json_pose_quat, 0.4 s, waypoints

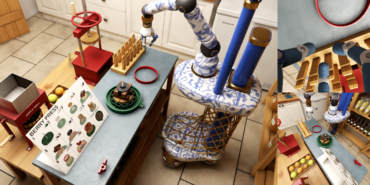R 470 -30 206, 0 -2 -100, 84 54 -2, 32, tips 0 -24 146, 21 12 146, -21 12 147. Base. Camera -34 1184 1164, 28 -61 -74, -90 -43 1
{"arm": {"position": [0.470, -0.030, 0.206], "rotation": [0.004, 0.479, 0.878, -0.012], "gripper": 0.032, "thumb": [0.000, -0.024, 0.146], "index": [0.021, 0.012, 0.146], "middle": [-0.021, 0.012, 0.147]}, "base": [0.000, 0.000, 0.000]}

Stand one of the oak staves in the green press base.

{"arm": {"position": [0.562, 0.051, 0.193], "rotation": [-0.021, 0.652, 0.757, -0.036], "thumb": [0.000, -0.024, 0.147], "index": [0.021, 0.012, 0.147]}}
